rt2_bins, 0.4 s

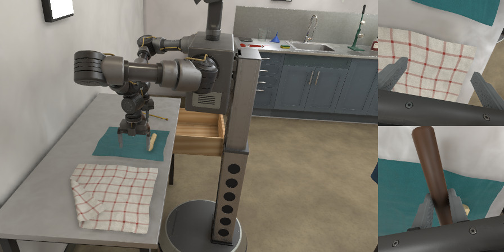R 404 -144 880, 0 0 -100, -89 -46 0, 25. L 345 221 942, 0 0 -100, -100 -7 0, 110. Base. Camera 6 1239 1631, 9 -87 -48, -99 -13 5

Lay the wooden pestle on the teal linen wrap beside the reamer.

0 115 192 116 130 129 72 209 128 128 128 128 128 128 0 128 128 128
